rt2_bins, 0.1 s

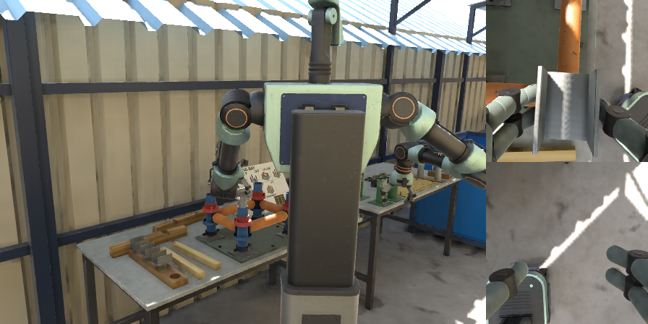R 421 -388 319, 29 0 -96, 0 -100 0, 73, tips 0 -46 145, 12 45 147, -12 45 147. L 594 232 298, 26 -28 -93, -73 -68 0, 45, tips 0 32 145, 12 -31 146, -12 -31 147. Base. Camera -1142 191 827, 98 2 -22, 2 -100 1

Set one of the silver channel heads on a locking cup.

0 128 128 128 128 128 128 107 128 128 128 128 128 128 128 128 128 127 128 122 128 128 128 193 128 128 128 128 128 128 128 128 128 128 128 128
